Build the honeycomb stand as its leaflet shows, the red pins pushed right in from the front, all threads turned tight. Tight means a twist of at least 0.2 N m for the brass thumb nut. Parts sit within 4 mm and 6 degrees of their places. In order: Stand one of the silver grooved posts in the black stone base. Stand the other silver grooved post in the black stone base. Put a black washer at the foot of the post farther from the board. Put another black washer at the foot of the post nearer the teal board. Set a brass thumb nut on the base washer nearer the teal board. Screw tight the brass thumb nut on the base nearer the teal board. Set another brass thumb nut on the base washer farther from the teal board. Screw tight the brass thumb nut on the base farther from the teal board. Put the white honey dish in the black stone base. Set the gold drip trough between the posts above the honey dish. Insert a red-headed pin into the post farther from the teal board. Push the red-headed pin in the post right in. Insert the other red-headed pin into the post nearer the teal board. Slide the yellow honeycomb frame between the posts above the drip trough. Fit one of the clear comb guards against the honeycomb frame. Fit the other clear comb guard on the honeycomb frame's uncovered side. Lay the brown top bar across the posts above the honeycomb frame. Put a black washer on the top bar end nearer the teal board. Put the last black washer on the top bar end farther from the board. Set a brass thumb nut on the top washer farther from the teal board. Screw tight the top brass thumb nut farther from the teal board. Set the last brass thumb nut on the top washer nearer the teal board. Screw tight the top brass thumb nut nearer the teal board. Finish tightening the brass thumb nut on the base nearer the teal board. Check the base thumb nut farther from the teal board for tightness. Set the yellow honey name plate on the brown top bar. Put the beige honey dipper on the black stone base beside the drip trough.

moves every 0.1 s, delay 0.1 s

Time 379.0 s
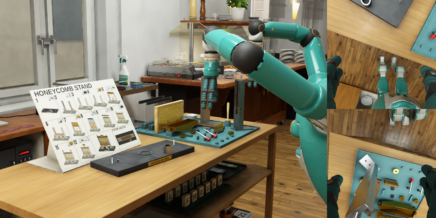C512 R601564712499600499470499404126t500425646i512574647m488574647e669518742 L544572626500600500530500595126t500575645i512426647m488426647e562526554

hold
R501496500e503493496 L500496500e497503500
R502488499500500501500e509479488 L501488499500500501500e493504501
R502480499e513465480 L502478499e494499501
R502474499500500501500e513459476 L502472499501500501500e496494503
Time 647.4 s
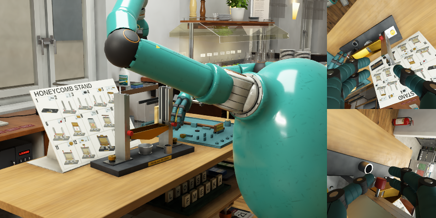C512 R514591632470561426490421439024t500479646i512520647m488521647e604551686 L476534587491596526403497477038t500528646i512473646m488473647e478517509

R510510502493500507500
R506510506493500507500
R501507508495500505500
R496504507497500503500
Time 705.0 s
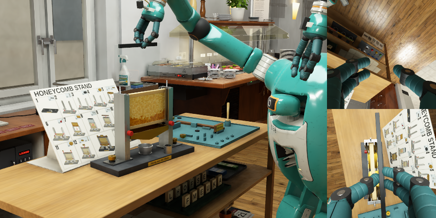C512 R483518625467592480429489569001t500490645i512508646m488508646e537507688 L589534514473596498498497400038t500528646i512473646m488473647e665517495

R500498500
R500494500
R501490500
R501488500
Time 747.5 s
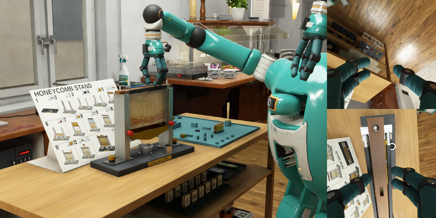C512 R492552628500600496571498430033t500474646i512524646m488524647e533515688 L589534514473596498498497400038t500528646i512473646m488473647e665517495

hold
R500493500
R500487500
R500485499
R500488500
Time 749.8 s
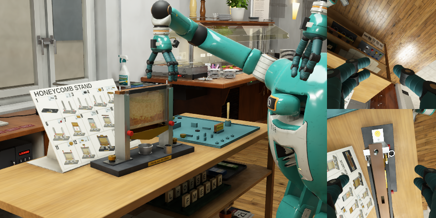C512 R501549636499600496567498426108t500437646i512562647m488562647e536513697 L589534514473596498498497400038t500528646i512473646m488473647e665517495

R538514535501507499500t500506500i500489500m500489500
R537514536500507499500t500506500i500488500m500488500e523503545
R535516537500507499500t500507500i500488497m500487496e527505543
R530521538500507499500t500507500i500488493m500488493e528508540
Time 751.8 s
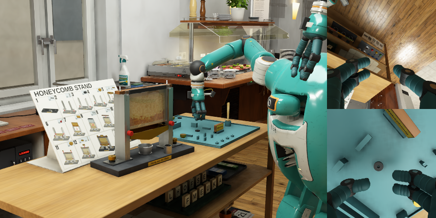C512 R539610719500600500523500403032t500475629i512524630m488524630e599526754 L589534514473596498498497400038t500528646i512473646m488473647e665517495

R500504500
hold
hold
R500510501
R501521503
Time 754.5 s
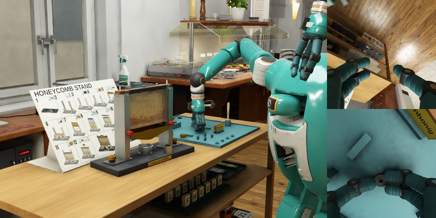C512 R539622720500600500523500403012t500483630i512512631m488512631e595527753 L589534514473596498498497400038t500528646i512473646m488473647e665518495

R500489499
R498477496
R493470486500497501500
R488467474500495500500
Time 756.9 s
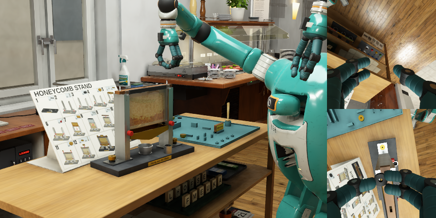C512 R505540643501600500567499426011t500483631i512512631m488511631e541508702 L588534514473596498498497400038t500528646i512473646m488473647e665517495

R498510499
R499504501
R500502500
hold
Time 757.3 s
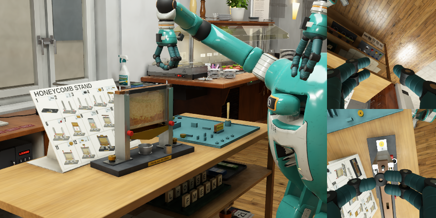C512 R504543642500600500568500427011t500483631i512512631m488511631e541508702 L589533514473596498498497400038t500528646i512473646m488473647e665517495

R500501500
R501509499
R502518497
R501518498
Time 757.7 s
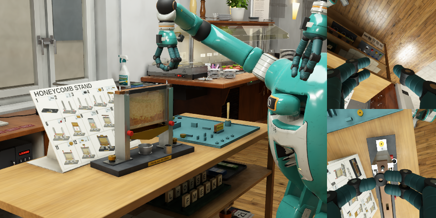C512 R504545642500600500568500427011t500483631i512512631m488511631e540509703 L589534514473596498498497400038t500528646i512473646m488473647e665517495

R500515499
R500512499
R501509500
R500507500
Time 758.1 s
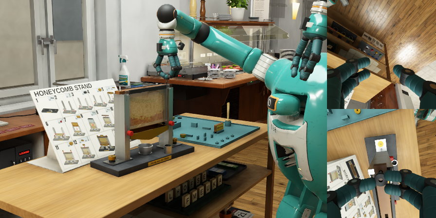C512 R505552641500600500568500427011t500483631i512512631m488511631e540511704 L589534514473596498498497400038t500528646i512473646m488473647e665517495

R500507500
R500505499
hold
hold
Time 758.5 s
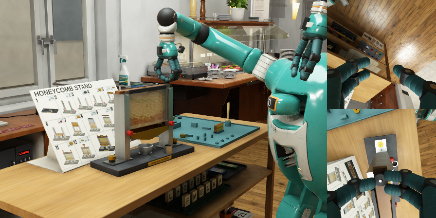C512 R505554641500600500568500427011t500483631i512511631m488511631e539512705 L589534514473596498498497400038t500528646i512473646m488473647e665517495

R500503499
R500506499t500504497i500498498m500498498
R500505499t500501499i500499499m500499499
Rt500499500i500501500m500501500
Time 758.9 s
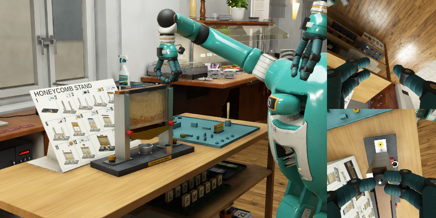C512 R505556641500600500568500427011t500483631i512511631m488511631e539512705 L589534514473596498498497400038t500528646i512473646m488473647e665517495

Rt500498500i500502500m500503500
Rt500496500i500504500m500505500
Rt500495500i500505500m500505500
Ri500507500m500508500
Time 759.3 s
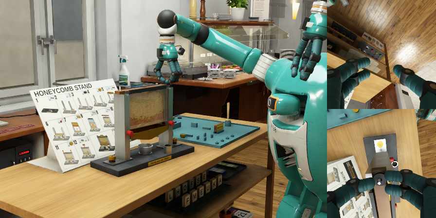C512 R505556641500600500568500427017t500480631i512514631m488514631e539512705 L589534514473596498498497400038t500528646i512473646m488473647e665517495

Rt500499499m500506500
Rm500504500
Rt500501499
hold
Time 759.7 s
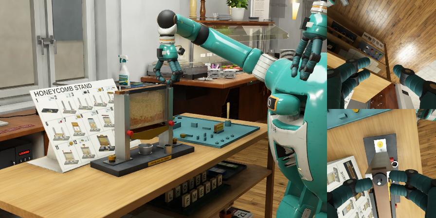C512 R505556641500600500568500427025t500478629i512520631m488520631e539512705 L589534514473596498498497400038t500528646i512473646m488473647e665517495

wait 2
R500488501t500492501i500508500m500508500
R500478504t500486504i500516506m500516506
R502480518500503500500t500483511i500520515m500520515
R504490534500506500500t500477515i500523514m500523514
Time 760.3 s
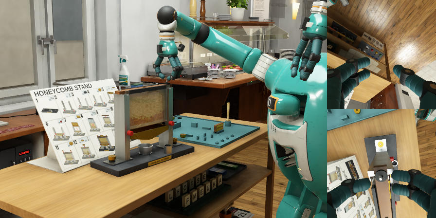C512 R505551642500600500568500427037t500473631i512526632m488526632e540511705 L589534514473596498498497400038t500528646i512473646m488473647e665517495

R506501546499507500500t500474511i500528509m500528509
R506509552499508500500t500472506i500525504m500525504
R506513553499509500500t500475502i500525501m500524501
R507513552500509499500i500515500
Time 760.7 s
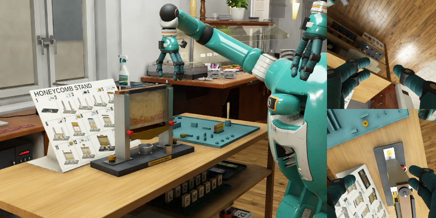C512 R507551660500600499560499420097t500443646i512558647m488558647e547514720 L589534514473596498498497400038t500528646i512473646m488473647e665517495

R507513552500508499500t500490499i500509499m500509499
R507514552500508500500
R507516552499509500500
R506518551499509500500
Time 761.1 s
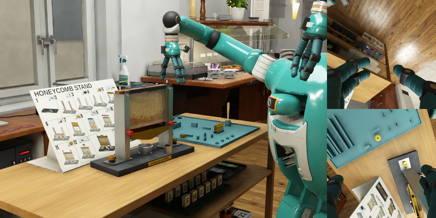C512 R510558686500600497547498412126t500425645i512574647m488574647e563521739 L589534514473596498498497400038t500528646i512473646m488473647e665517495

R506521549500509499500
R506524548500508499500
R506526548500508500500e529512517
R506526547500509500500e527513515
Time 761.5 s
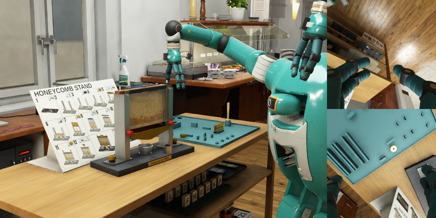C512 R513568708500600496535497406126t500424645i512574647m488574646e577526748 L589534514473596498498497400038t500528646i512473646m488473647e665517495

R506526546499509500500
R506526547499508499500
R506527547500508499500
R506526547500509500500
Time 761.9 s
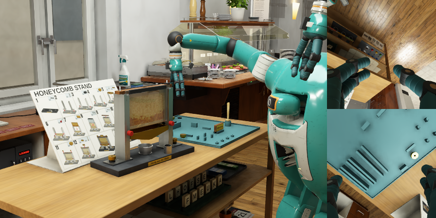C512 R515578726501600495524495403126t500424645i512574647m488574646e585529752 L589534514473596498498497400038t500528646i512473646m488473647e665517495

R506526547500509500500
R506526547500508500500e511505503
R506526547499508500500e508506502
R506526546499509500500e504504501
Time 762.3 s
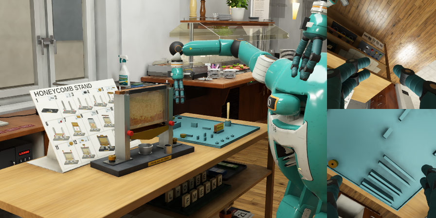C512 R518591750500600494510494401126t500424645i512574647m488574646e592531754 L589534514473596498498497400038t500528646i512473646m488473647e665517495

R506525545500509500500e500503501
R505524540500507500500e496503500
R503523526500504500500
R501520511
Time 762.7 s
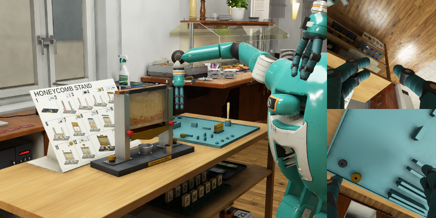C512 R520601767500600493498493400126t500424645i512574647m488574646e591532754 L589533514473596498498497400038t500528646i512473646m488473647e665517495

R500511503501501500500
hold
hold
hold
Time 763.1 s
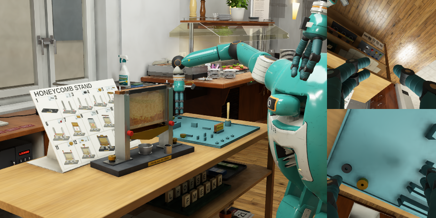C512 R520607770500600493496493400126t500424645i512574647m488574646e590532754 L589534514473596498498497400038t500528646i512473646m488473647e665518495

R501510501
R501520502
R501520502
R500515501
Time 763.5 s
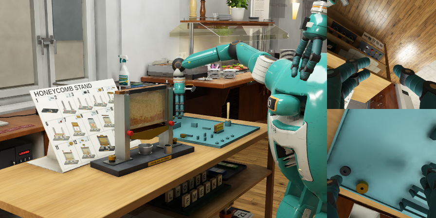C512 R520611771500600493496493400126t500424645i512574647m488574646e589532753 L589534514473596498498497400038t500528646i512473646m488473647e665518495

R500512500
R501510499
R504507496
R507504493
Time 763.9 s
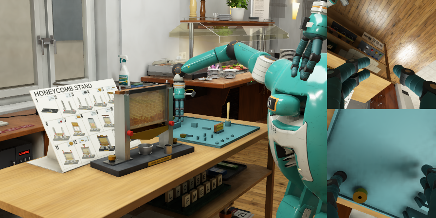C512 R521617770500600493496493400126t500424645i512574647m488574646e587532753 L589534514473596498498497400038t500528646i512473646m488473647e665518495

R510502491499500500500t500502501
R510500490
R508493492t500504502
R504484496t500505502
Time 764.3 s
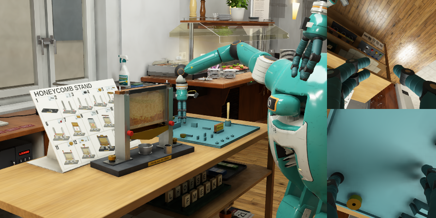C512 R524617767500600494496494400126t500423645i512574647m488574646e593532754 L589534514473596498498497400038t500528646i512473646m488473647e665518495

R501480499t500502501
R500481499
R500488499t500499500
hold
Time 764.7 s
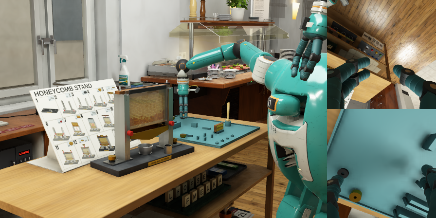C512 R525609766500600493496493400126t500426646i512574647m488574646e595531754 L589534514473596498498497400038t500528646i512473646m488473647e665518495

hold
hold
R500502511501491500500t500508500i500492500m500491500
R500503523502482501500t500512500i500488500m500488500
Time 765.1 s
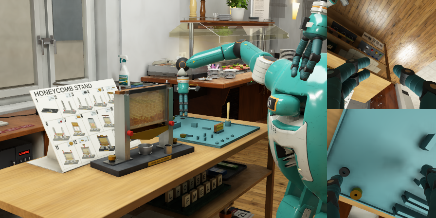C512 R525609768500600494502494400126t500427646i512572647m488572647e594531754 L589534514473596498498497400038t500528646i512473646m488473647e665518495

R499505533503475501500i500489500m500488500
R499506538504471500500t500508499i500490499m500489499e487505499
R500505533503475500500t500506500i500489500m500489500
R500503523502482500500t500506500i500489500m500488500
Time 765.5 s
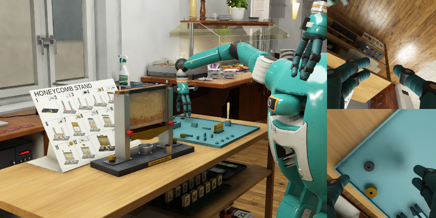C512 R525611783500600498539498408101t500439646i512557647m488556646e590532754 L589533514473596498498497400038t500528646i512473646m488473647e665517495

R500501512502490500500t500506500i500488500m500488500
Rt500507499i500489498m500488496
Rt500508499i500489493m500488491
Rt500508500i500488488m500487485
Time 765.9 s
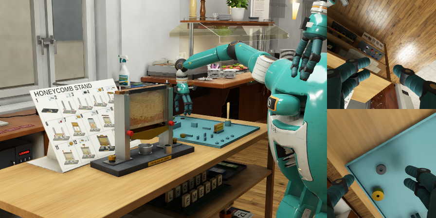C512 R525611786500600500547500412078t500447646i512543645m488541643e588532753 L589534514473596498498497400038t500528646i512473646m488473647e665517495

Rt500509499i500487486m500488488
Rt500509495i500489490m500489492
Rt500510491i500489495m500491497
Rt500510488i500497498m500496499
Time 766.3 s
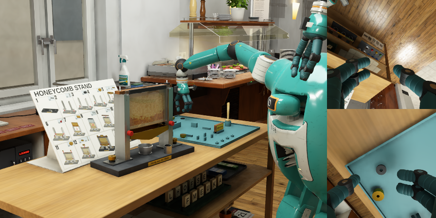C512 R525612786500600500547500412052t500459641i512529631m488527631e588532753 L589534514473596498498497400038t500528646i512473646m488473647e665517495

Rt500511488i500495499m500497500
Rt500510492
Rt500508496
Rt500504500i500500501
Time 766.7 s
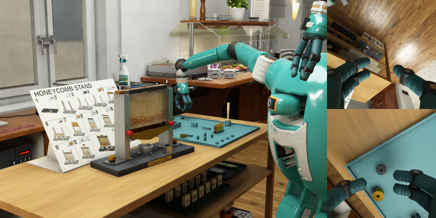C512 R525612786500600500547500412037t500470630i512525630m488525631e588532753 L589534514473596498498497400038t500528646i512473646m488473647e665517495

Rt500495503i500498499m500498499
R500502500t500502500i500499500m500499500
R500511501500500501500i500499500
R500521501i500501500
